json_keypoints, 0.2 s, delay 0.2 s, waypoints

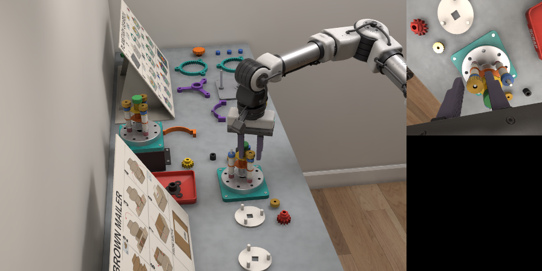R 661 -197 923, 0 0 -100, 95 -32 0, 33. Base. Camera 900 930 1740, -9 -83 -55, -99 12 -3
{"arm": {"points": [660.6, -197.1, 1043.1, 635.7, -188.5, 923.0, 686.1, -205.8, 923.2]}, "base": [0.0, 0.0, 0.000]}

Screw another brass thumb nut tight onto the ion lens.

{"arm": {"points": [661.1, -197.1, 1050.1, 636.5, -189.1, 930.1, 685.3, -205.2, 930.1]}}
